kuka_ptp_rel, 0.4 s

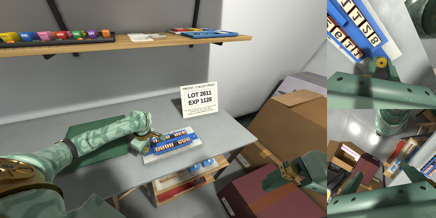R joints 109 55 -80 138 -114 121 -137, 328 -199 1057, -1 0 -100, 0 100 0, 110. L joints 32 44 -36 126 108 -142 -166, 375 239 841, 0 0 -100, -100 7 0, 27. Torso joints 299. Base. Head 26 40. Camera 158 37 1344, 69 33 -64, 43 -90 0

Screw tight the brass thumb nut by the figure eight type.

L: PTP_REL {A1 0.01, A2 -0.01, A3 0.00, A4 -0.02, A5 -0.03, A6 0.02, A7 -0.39}
L: GRIP(42.0)
